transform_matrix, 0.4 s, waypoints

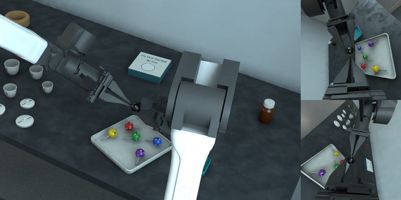R 470 -97 125, 38 82 -43, 76 -1 65, 22. L 488 -71 115, 24 -80 -54, -69 26 -68, 3. Camera -386 -380 852, 76 22 -61, 34 -94 8
right matrix: -0.528 0.757 0.384 0.470 0.575 -0.014 0.818 -0.097 0.625 0.653 -0.428 0.125; gripper: 0.022
left matrix: -0.686 -0.687 0.241 0.488 -0.538 0.256 -0.803 -0.071 0.490 -0.681 -0.545 0.115; gripper: 0.003

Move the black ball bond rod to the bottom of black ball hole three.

right matrix: -0.537 0.762 0.362 0.465 0.546 -0.013 0.838 -0.098 0.643 0.648 -0.409 0.128; gripper: 0.017
left matrix: -0.645 -0.696 0.315 0.509 -0.621 0.237 -0.747 -0.055 0.445 -0.677 -0.585 0.101; gripper: 0.000
